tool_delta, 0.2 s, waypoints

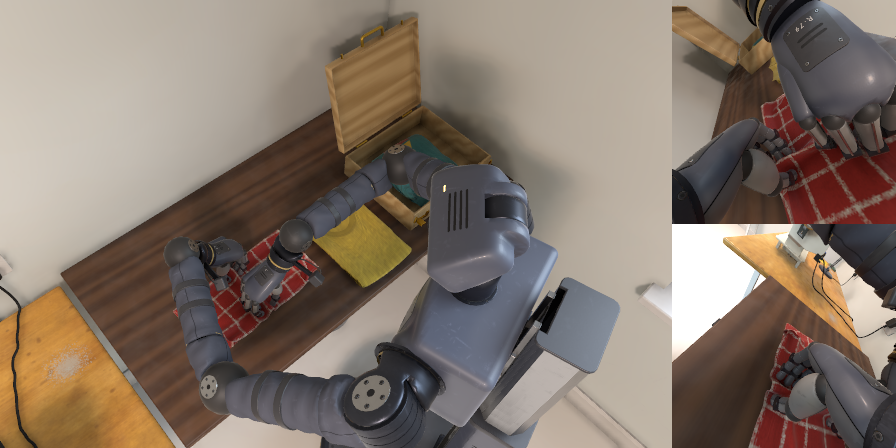R -122 1250 621, 0 100 0, -79 0 -61, 21, tips 15 26 125, 21 63 125, 4 60 125, -12 62 121, -27 61 109. L -205 1251 711, 0 100 0, -69 0 -72, 19, tips 15 -27 125, 21 -62 125, 4 -61 125, -13 -57 122, -28 -62 109. Base. Camera 1266, 3 82 57, 100 -4 0

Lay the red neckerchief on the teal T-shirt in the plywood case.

R500500505500500500490t500506500i500495500m500495500r500496500l500495500 L500501504500500500490t500494500i500505500m500505500r500506499l500505500
